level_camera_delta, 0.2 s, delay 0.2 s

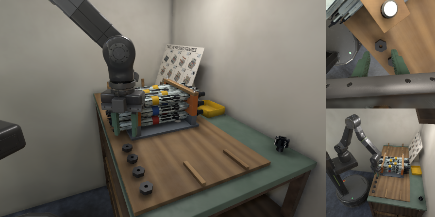R -107 262 474, 0 100 0, 99 0 -13, 42. Base. Camera 343, 0 37 93, 100 -1 0

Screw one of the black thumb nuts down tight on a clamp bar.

R500521501500500499500 B500500500
